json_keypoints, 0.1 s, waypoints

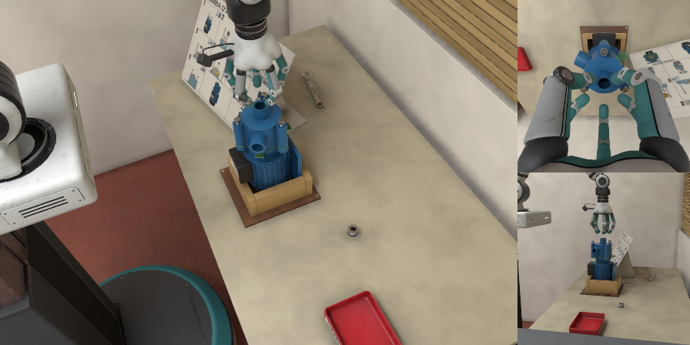R 519 53 329, 0 0 -100, 81 59 0, 50, tips 0 -33 146, 31 -10 146, 19 26 146, -19 27 146, -31 -10 146. Base. Camera 305 -639 973, 17 60 -78, 93 -36 -8
{"arm": {"points": [519.4, 53.7, 449.2, 491.4, 32.9, 329.2, 547.6, 74.1, 329.2], "thumb": [0.0, -33.0, 146.4], "index": [31.0, -10.2, 146.2], "middle": [19.4, 26.1, 146.4], "ring": [-19.3, 26.8, 146.4], "little": [-31.2, -10.4, 146.3]}, "base": [0.0, 0.0, 0.000]}

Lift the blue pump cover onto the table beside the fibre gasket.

{"arm": {"points": [520.8, 54.6, 417.2, 493.1, 33.7, 297.2, 548.7, 75.4, 297.3], "thumb": [0.0, -33.2, 146.5], "index": [31.1, -10.3, 146.2], "middle": [18.7, 25.2, 146.3], "ring": [-19.3, 27.0, 146.4], "little": [-31.3, -10.5, 146.3]}, "base": [0.0, -0.1, 0.000]}
